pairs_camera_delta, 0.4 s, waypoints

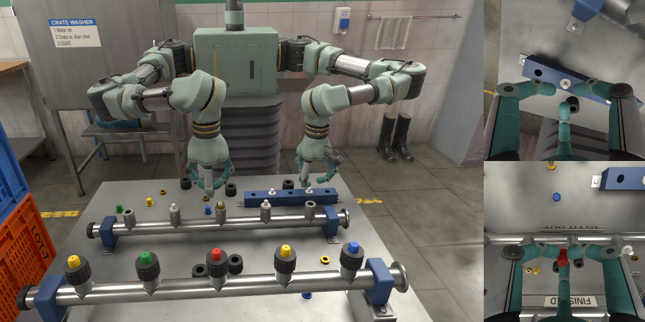R -74 70 730, 1 87 49, 89 21 -40, 14, tips 0 -17 133, 11 6 133, -14 8 133. L 197 61 871, 1 87 49, -56 41 -72, 29, tips 0 23 133, 20 -11 133, -20 -11 133. Base. Camera 549, -1 -87 -49

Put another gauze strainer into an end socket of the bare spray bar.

R: position x=+24 y=+1 z=-18 rotation rx=+0.0 ry=+0.2 rz=-0.3 grip=-14 thumb thumb_x=+0 thumb_y=+8 thumb_z=-6 index index_x=-11 index_y=-6 index_z=-9 middle middle_x=+12 middle_y=-6 middle_z=-9 | L: position x=-1 y=+0 z=+0 rotation rx=+0.1 ry=+0.3 rz=+0.1 grip=+1 index index_x=+0 index_y=+0 index_z=+0 middle middle_x=+0 middle_y=+0 middle_z=+0 | base forward=+0 left=+0 turn_left=+0.0
